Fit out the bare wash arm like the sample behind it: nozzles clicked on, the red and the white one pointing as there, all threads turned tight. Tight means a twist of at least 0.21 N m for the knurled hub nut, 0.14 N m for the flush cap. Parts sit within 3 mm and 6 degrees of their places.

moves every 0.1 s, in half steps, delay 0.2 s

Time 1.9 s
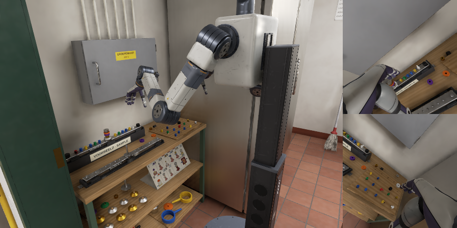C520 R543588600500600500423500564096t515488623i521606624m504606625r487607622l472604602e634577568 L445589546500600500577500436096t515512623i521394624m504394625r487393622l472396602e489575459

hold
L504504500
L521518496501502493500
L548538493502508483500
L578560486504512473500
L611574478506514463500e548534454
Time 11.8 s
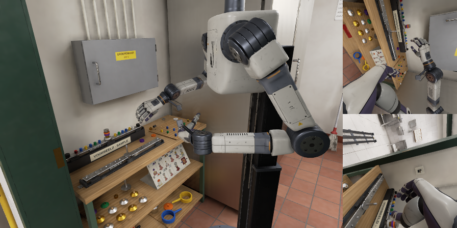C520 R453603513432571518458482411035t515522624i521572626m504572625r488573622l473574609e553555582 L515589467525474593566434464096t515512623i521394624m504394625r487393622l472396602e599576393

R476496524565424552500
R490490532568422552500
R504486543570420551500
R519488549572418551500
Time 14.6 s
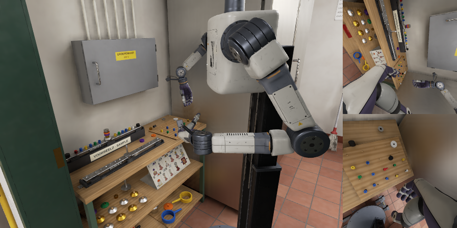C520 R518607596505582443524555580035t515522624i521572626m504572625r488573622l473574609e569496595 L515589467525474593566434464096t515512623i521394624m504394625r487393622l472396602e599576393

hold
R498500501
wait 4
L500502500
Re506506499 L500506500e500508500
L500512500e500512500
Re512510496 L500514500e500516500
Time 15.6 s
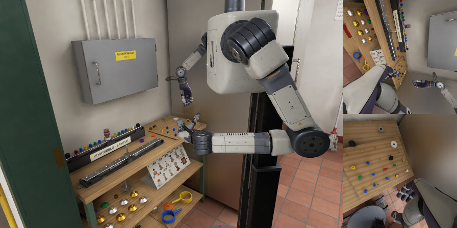C520 R518607596505582443524555580035t515522624i521572626m504572625r488573622l473574609e570497595 L515590467525474593566434464096t515512623i521394624m504394625r487393622l472396602e599576393

R500498500e512512496 L500518500e500518500
Re515516494 L500520500e500522500
Re517518493 L500524500e500526500
Re517520493 L500528500e500528500
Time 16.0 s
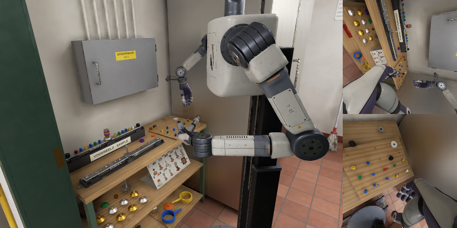C520 R517607596505582443524555580035t515522624i521572626m504572625r488573622l473574609e572500595 L515593467525474593566434464096t515512623i521394624m504394625r487393622l472396602e599580393

Re519522492 L500532500e500530500
Re519524492 L500534500e500534500
Re520528492 L500536500e500538500
Re522530491 L500538500e500540500
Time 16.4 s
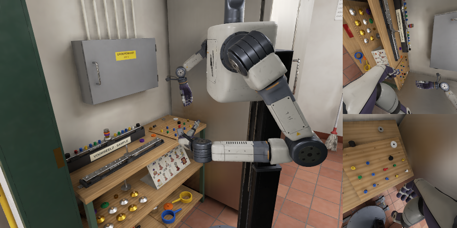C520 R517607596505582443524555580035t515522624i521572626m504572625r488573622l473574609e576504593 L515599467525474593566434464096t515512623i521394624m504394625r487393622l472396602e599587393

Re522532491 L500540500e500542500
R500498500e520534492 L500542500e500544500
Re519534490 L500544500e500544500
Re518536491 L500546500e500544500
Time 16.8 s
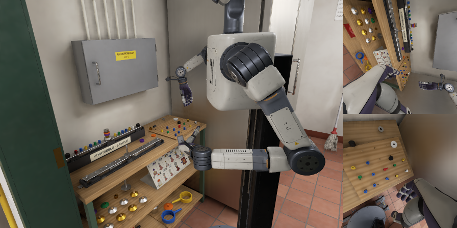C520 R518607596505582443524554580035t515522624i521572626m504572625r488573622l473574609e580511591 L515608467525474593566434464096t515512623i521394624m504394625r487393622l472396602e599595393

Re518536491 L500546500e500544500
Re516536492 L500546500e500544500
Re516536492 L500548500e500544500
Re514538493 L500550500e500544500
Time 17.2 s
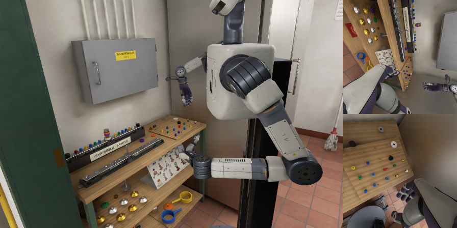C520 R518607596505582443524554580035t515522624i521572626m504572625r488573622l473574609e584518590 L515617467525474593566434464096t515512623i521394624m504394625r487393622l472396602e599604393

Re514538493 L500548500e500544500
Re512536494 L500548500e500544500
Re510536493 L500544500e500544500
Re510538493 L500544500e500544500
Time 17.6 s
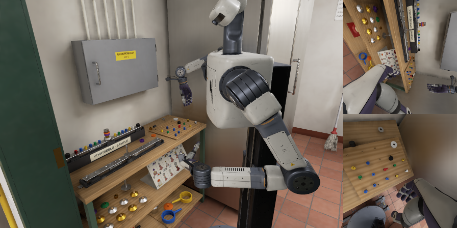C520 R517607596505582443524555580035t515522624i521572626m504572625r488573622l473574609e587526588 L515627467525474593566434464096t515512623i521394624m504394625r487393622l472396602e599613393

R500502500e511540494 L500544500e500544500
Re509540495 L500542500e500542500
Re506538495 L500540500e500542500
Re506536495 L500538500e502542499
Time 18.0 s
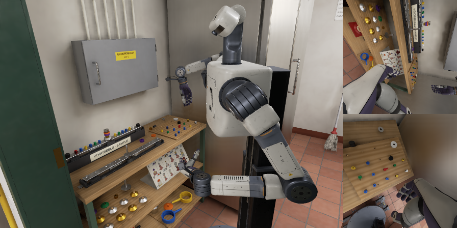C520 R517607596505582443524554580035t515522624i521572626m504572625r488573622l473574609e589534587 L515637467525474593566434464096t515512623i521394624m504394625r487393622l472396602e599623393

Re506538495 L500538500e502544499
Re505540497 L500534500e502544499
Re504536498 L500530500e502536499
Re504528498 L500526500e500528500
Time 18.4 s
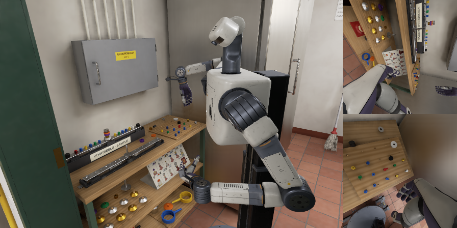C520 R518607596505582443524555580035t515522624i521572626m504572625r488573622l473574609e590542586 L515645467525474593566434464096t515512623i521394624m504394625r487393622l472396602e599632393

Re502520499 L500524500e500522500
Re502518499 L500522500e500522500
R500502500 L500518500e500518500
L500514500e500514500
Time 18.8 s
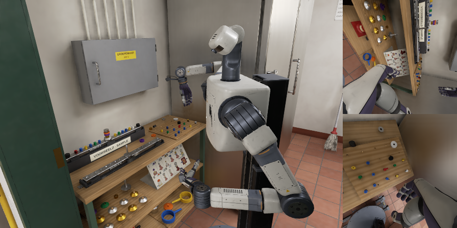C520 R517607596505582443524555580035t515522624i521572626m504572625r488573622l473574609e590547585 L515650467525474593566434464096t515512623i521394624m504394625r487393622l472396602e599637393

L500510500e500508500
L500506500e500506500
hold
hold
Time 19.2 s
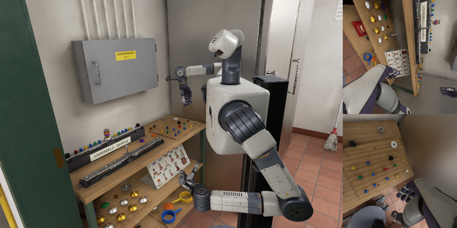C520 R517607596505582443524555580035t515522624i521572626m504572625r488573622l473574609e590549585 L515652467525474593566434464096t515512623i521394624m504394625r487393622l472396602e599639393

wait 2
Rt500497501i500503501m500501501
Rt500488502i501514502m500508502r500492497l500496500
Rt500477501i502522501m501520502r501476481l504479492
Rt500472498i502527498m502528500r502469461l507466474
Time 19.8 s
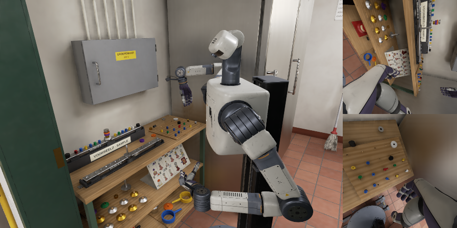C520 R517607596505582443524555580043t515518625i521577627m504574626r488571621l473573609e590549585 L515652467525474593566434464096t515512623i521394624m504394625r487393622l472396602e599639393

Rt500478497i502520497m502525498r502479452l505471458
Rr501492469l502487464
Rl500499478
Rr500500498
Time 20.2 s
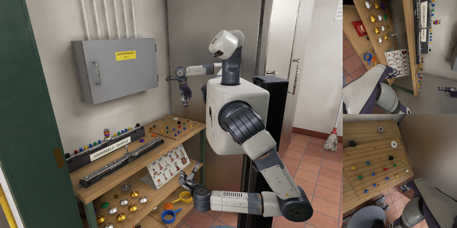C520 R517607596505582443524555580096t515489623i524604625m506604626r490540572l479538569e590549585 L515652467525474593566434464096t515512623i521394624m504394625r487393622l472396602e599639393

Rt500503501i500497501m500497500r500501496l500501496
R497506511503498501500t500511501i500488500m500488500
R492512524507494501500t500511501i500489500
R490520541512490501500t500512500i500491499m500488500
